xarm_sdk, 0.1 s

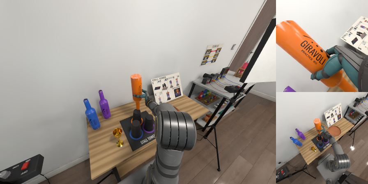R 518 -136 322, 78 63 1, 63 -78 4, 64, tips 12 1 105, 16 80 107, 4 77 105. Base. Camera 18 117 706, 73 -39 -56, -47 -88 0
arm.set_servo_cartesian([517.8, -136.3, 321.6, 75.1, -87.6, 143.6])
arm.set_gripper_position(680)
arm.move_thumb(11.8, 1.3, 104.6)
arm.move_index(16.4, 79.8, 106.8)
arm.move_middle(3.5, 77.0, 105.3)
base.move(0.0, 0.0, 0.0)

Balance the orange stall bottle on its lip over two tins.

arm.set_servo_cartesian([513.5, -130.5, 323.7, 8.5, -88.1, 210.2])
arm.set_gripper_position(519)
arm.move_thumb(17.1, 45.1, 95.5)
arm.move_index(16.7, 57.3, 107.9)
arm.move_middle(3.5, 59.6, 102.3)
